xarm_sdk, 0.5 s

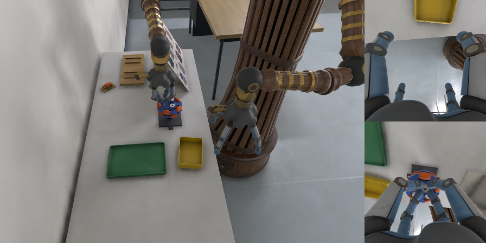R 661 -139 146, 0 0 -100, -98 -21 0, 18, tips 0 -19 177, 18 1 178, 0 19 178, -19 -1 177. L 642 266 197, 0 0 -100, 0 -100 0, 195, tips 0 110 179, 110 0 179, 0 -110 179, -110 0 179. Base. Camera 1257 544 991, -49 -45 -75, -69 72 2
right.set_servo_cartesian([660.7, -139.3, 145.9, -179.8, -0.2, -77.8])
right.set_gripper_position(79)
right.move_thumb(0.0, -18.7, 177.2)
right.move_index(18.4, 1.0, 177.6)
right.move_middle(-0.3, 19.0, 177.7)
right.move_ring(-18.9, -0.6, 177.5)
left.set_servo_cartesian([642.3, 265.6, 197.3, 179.9, 0.1, 0.0])
left.set_gripper_position(850)
left.move_thumb(0.0, 109.8, 178.8)
left.move_index(109.8, 0.0, 178.8)
left.move_middle(0.0, -109.8, 178.8)
left.move_ring(-109.9, 0.0, 178.8)
base.move(0.0, 0.0, 0.0)

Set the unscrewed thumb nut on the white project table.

right.set_servo_cartesian([679.8, -202.2, 145.8, -179.9, 0.1, -128.7])
right.set_gripper_position(13)
right.move_thumb(0.0, -7.2, 170.8)
right.move_index(-0.2, 1.9, 167.1)
right.move_middle(-1.4, 0.8, 167.2)
right.move_ring(-0.3, -1.6, 167.0)
left.set_servo_cartesian([642.3, 265.2, 197.4, 180.0, 0.1, 0.0])
base.move(0.2, 0.1, 0.0)
